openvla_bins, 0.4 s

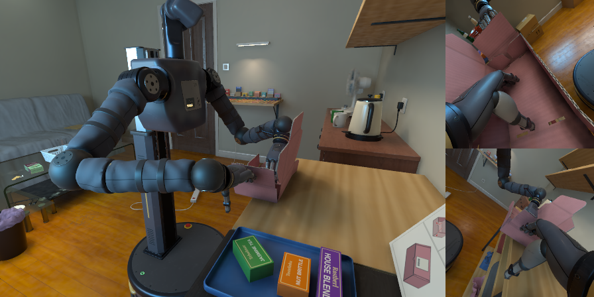R 39 133 691, 21 75 63, 42 -65 63, 96, tips 15 -12 123, 21 104 125, 4 106 126, -12 106 122, -28 104 102. L 193 113 909, 1 96 27, 43 -25 87, 96, tips 15 12 123, 21 -106 124, 4 -107 125, -12 -107 121, -28 -103 103. Base. Camera 1154, -1 -95 -31

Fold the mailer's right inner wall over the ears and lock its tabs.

149 95 134 150 129 116 246 128 133 129 128 125 129 128 125 128 128 123 127 128 125 130 128 128 128 128 128 128 235 128 128 128 128 128 128 128 128 128 128 128 128 128 128 128 128 128 128
